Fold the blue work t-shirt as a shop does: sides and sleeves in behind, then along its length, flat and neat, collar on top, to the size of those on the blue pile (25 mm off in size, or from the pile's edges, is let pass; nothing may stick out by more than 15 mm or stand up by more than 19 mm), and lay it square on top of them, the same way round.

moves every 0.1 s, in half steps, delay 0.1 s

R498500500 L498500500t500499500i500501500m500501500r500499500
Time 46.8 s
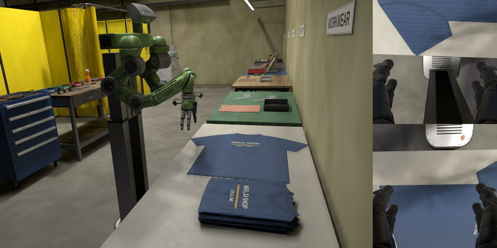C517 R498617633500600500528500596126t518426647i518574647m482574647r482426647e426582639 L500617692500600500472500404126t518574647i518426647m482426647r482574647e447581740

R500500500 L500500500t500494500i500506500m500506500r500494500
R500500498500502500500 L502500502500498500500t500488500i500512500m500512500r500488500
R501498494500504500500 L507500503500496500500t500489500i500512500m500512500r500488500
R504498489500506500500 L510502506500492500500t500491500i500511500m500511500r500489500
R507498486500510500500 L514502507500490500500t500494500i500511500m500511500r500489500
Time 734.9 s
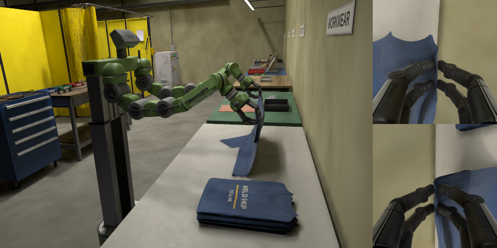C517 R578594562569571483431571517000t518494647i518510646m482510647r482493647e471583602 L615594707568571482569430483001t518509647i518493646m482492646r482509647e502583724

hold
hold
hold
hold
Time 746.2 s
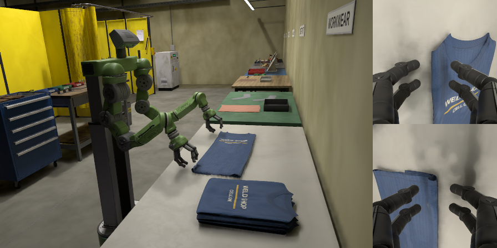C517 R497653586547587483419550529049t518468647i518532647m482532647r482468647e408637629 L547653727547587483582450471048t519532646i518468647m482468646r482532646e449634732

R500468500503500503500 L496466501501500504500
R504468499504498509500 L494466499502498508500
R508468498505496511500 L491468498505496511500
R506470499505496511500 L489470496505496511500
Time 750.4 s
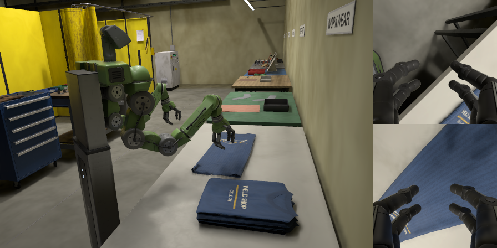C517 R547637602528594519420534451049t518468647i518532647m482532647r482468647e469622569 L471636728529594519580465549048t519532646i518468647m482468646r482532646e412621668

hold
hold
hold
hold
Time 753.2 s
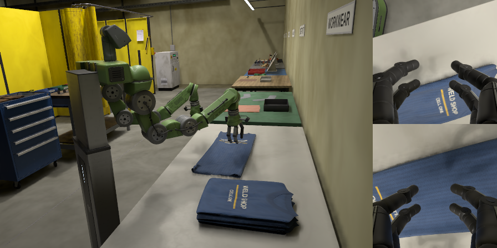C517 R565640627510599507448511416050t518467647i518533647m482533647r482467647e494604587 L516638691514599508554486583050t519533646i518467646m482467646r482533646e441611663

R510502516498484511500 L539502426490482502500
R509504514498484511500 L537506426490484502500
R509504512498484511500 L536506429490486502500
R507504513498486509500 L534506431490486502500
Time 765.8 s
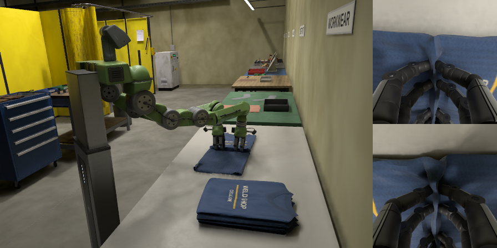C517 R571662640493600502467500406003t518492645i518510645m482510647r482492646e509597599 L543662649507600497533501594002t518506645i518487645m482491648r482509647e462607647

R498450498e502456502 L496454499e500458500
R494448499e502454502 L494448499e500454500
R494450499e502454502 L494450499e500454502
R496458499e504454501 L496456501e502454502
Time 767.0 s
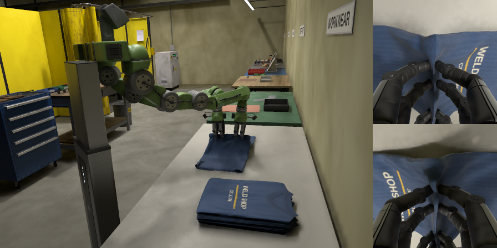C517 R571640639492600502467500406003t518492645i518510645m482510647r482492646e509575599 L543641649507600497533501594002t518506645i518487645m482491648r482509647e462585647

R496496501
hold
hold
hold
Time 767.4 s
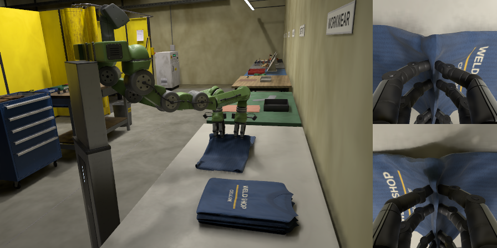C517 R571641640492600502467499406003t518492645i518510645m482510647r482492646e509575599 L543641649506600497533501594002t518506645i518487645m482491648r482509647e462585647

hold
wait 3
R496494499 L496494499
R496484499e504482501 L496484499e502484502
R496468499e504468501 L496468501e502470502
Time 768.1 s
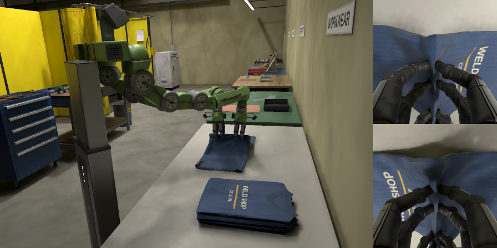C517 R571640640492600502467499406003t518492645i518510645m482510647r482492646e509575599 L543640649507600497533501594002t518506645i518487645m482491648r482509647e462585647

R496454499e502458502 L496454501e502460502
R494452499e502458502 L494452501e502458502
R494456499e502458502 L494456501e502458502
R496460499e504458501 L496460501e502458502
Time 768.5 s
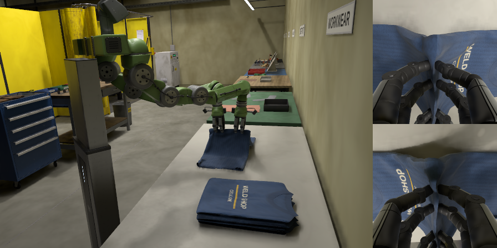C517 R571631640493600502467500406003t518492645i518510645m482510647r482492646e509568599 L543632649507600497533501594002t518506645i518487645m482491648r482509647e462579646

R496462499e504460501 L496462501e502458502
R496460499e504458501 L496460499e502456502
R496458499e502456502 L496460499e502456502
R496456499e504456501 L496458499e502456502
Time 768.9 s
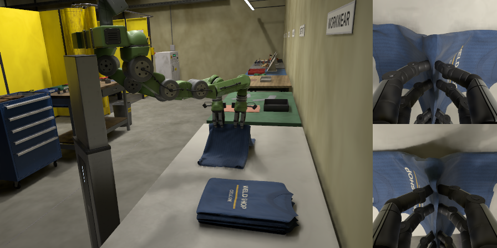C517 R571623640492600502467499406003t518492645i518510645m482510647r482492646e509561599 L543624649507600497533501594002t518506645i518487645m482491648r482509647e462571647

R494460499e504458501 L496460501e502456502
R494460499e504458501 L496460501e502456502
R496460499e504458501 L496460501e502458502
R496460499e504458501 L496460501e502460502
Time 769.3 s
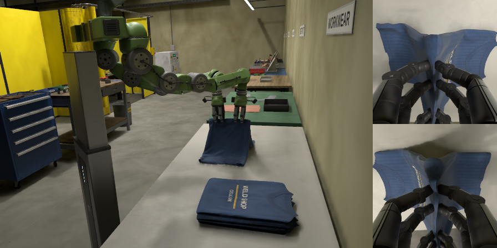C517 R571615640492600502467499406003t518492645i518510645m482510647r482492646e509552599 L543616649507600497533501594002t518506645i518487645m482491648r482509647e462562646

R496470499e504462501 L496470501e500462502
R496484499e504472501 L494484501e500470502
L494494501
hold
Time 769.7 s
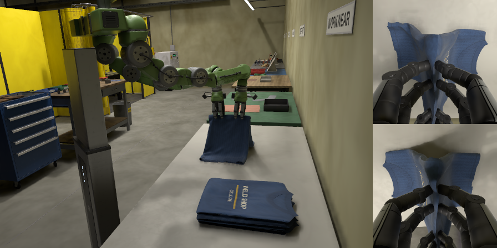C517 R571611639492600502467499406003t518492645i518510645m482510647r482492646e509546599 L543611649507600497533501594002t518506645i518487645m482491648r482509647e462555647

hold
hold
R494494499
hold
R494494499502500500500 L494494499502498498500
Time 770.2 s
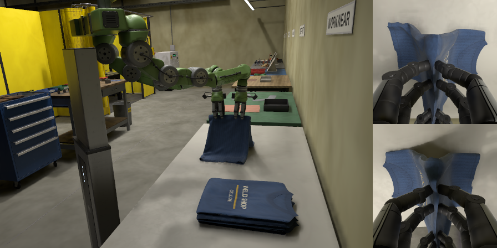C517 R571611640492600502467499406003t518492645i518510645m482510647r482492646e509545599 L543611649507600497533501594002t518506645i518487645m482491648r482509647e462555647

R496492499 L494492499
R496488499502500498500 L494488501502500498500
R496484499502500498500 L494484501
R496480499504500499500 L494480501504500499500
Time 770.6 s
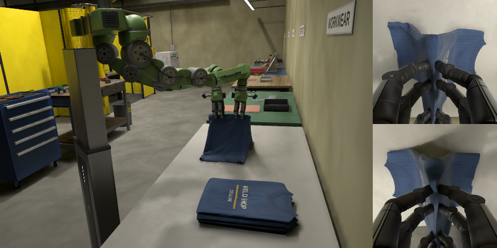C517 R571609640493600503467501406003t518492645i518510645m482510647r482492646e508546598 L543610649508600498533499595002t518506645i518487645m482491648r482509647e461556646

R496476499504500499500 L497474503504500499500
R494472499504500499500 L497472503504502499500
R496466501503502497500 L497468503506502499500
R494464501505502497500 L495464503506502499500
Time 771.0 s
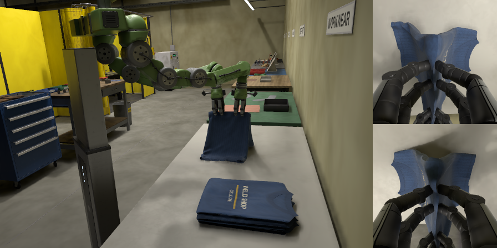C517 R571605640494600506467503406003t518492645i518510645m482510646r482492646e508546597 L543605650509600500533497594002t518506645i518487645m482491648r482509647e461555646

R494462501506502499500 L493462506506502499500
R494460501506504499500 L495460507505502497500
R495456503507504496500 L495458507507504496500
R495456503507504496500 L495456507508504498500
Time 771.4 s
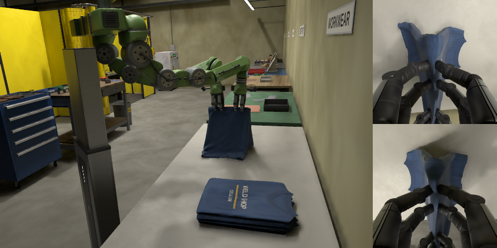C517 R571598640495599510465508407003t518492645i518510645m482510646r482492646e507545596 L543598651510599504535493593002t519506645i518487645m482491648r482509647e461554645

R495456503508504498500 L495456507508504498500
R495454503508506498500 L496456509509506496500
R493456504509506496500 L494456511509506496500
R491454506509506496500 L493454516509508496500
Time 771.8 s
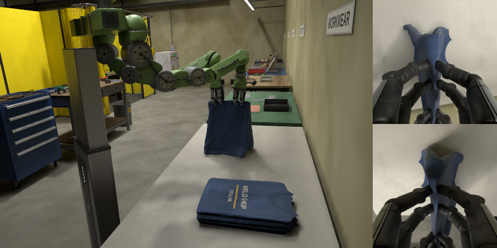C517 R571589641498599516462514409003t518491645i518510645m482510646r482492646e506544595 L543589653513599510538486592002t519506645i518487645m482491648r482509647e461551644

R492452508509508496500 L494452518509508496500
R490454508509510496500 L494454520511510495500
R488456511511512494500 L493456522511510495500
R488458511511512494500 L493458524511512495500
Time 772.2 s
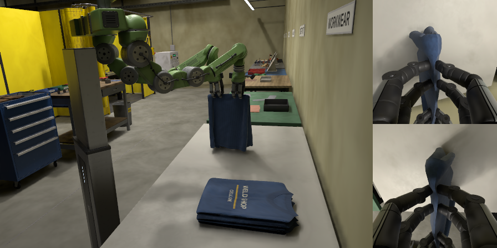C517 R570580643502597523457521412003t518491645i518510645m482510646r482492646e504544593 L543580656517597516543479588002t519506645i518487645m482492648r482509647e461549644

R488458513509512496500i500470482 L493458524511512495500
R486460511509512496500 L491462524511512494500
R486464511509514494500 L491466524509514494500
R484468512509514494500 L491468526509514494500
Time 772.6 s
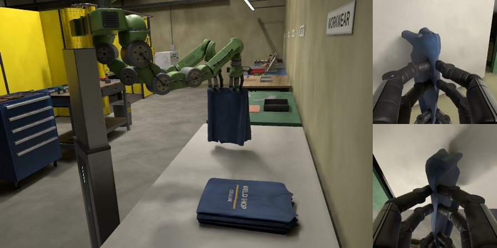C517 R568571646508595529450529418003t518491645i518510645m482510646r482492646e502545593 L542572661522595521549470582002t519506645i518487645m482492647r482509647e459547645

R482470512509514494500 L491470524509514494500
R482472510509514494500 L491470524509514494500
R481474508507514494500 L489474523509514494500
R481476508507514494500 L488476521509514494500
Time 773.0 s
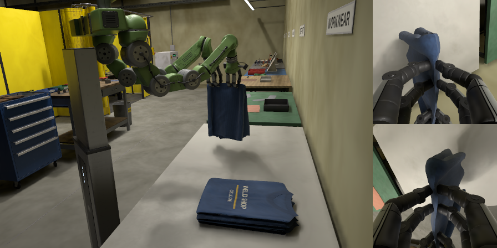C517 R566565648516593534444537426003t518491645i518509645m482510646r482492646e499548593 L542565667529593524556463574002t519506645i518488645m482492647r482509647e458548647

R481478508507514494500 L490478521507514494500
R481480508507514494500 L490480521507514494500t499479487
R481482508505514495500 L490482521505514495500
R481484506505512495500 L491486516505512497500
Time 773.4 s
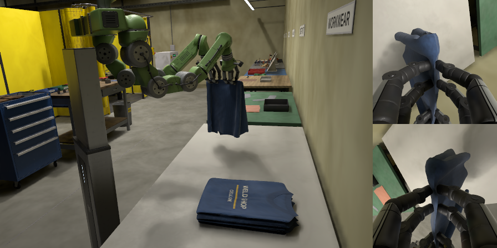C517 R563561650523590537438543434003t518491645i518509645m482510646r482492646e495550593 L541561671535590526561457566002t519506645i518488645m482492647r482509647e455549649

R483488506505512495500 L491486516505510497500
R485490505503510497500 L491490514503510497500
R487490505502508498500 L492492512503510495500
R489490505502508498500 L494492510503508495500
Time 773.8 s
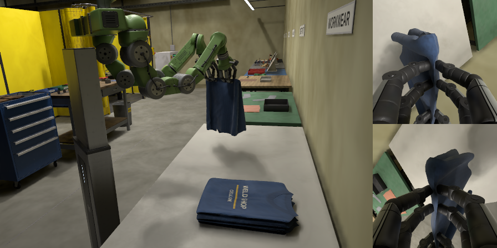C517 R560559651529588537434547441002t518491645i518509645m482510646r482492646e492553594 L540559674539588525566454559002t519506645i518488645m482492647r482509647e454550650

R490494502502506498500 L493494508
R492496500502504498500 L495494505502504500500
hold
L496496501
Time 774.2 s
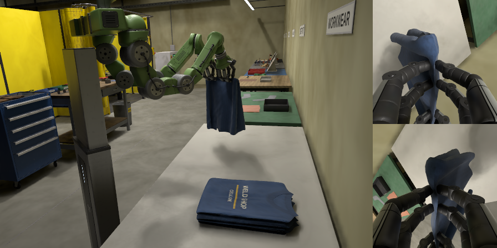C517 R559557652532587537433548444002t518491645i518509645m482510646r482492646e491553595 L539558676542587525567451556002t519506645i518488645m482492647r482509647e453551651

R498496500
hold
hold
hold
